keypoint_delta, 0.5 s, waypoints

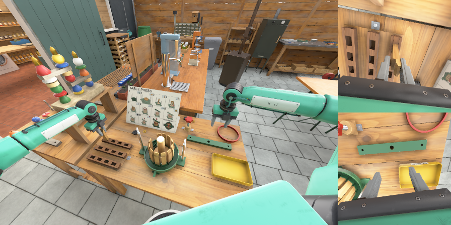R 279 473 422, 0 100 0, 98 0 -18, 60. L -429 583 454, 1 100 1, 28 -1 96, 21. Base. Camera 695, 0 67 74, 100 0 0

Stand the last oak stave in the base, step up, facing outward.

R508513510499501503499501498 L500482500497499486505499514 B500500500
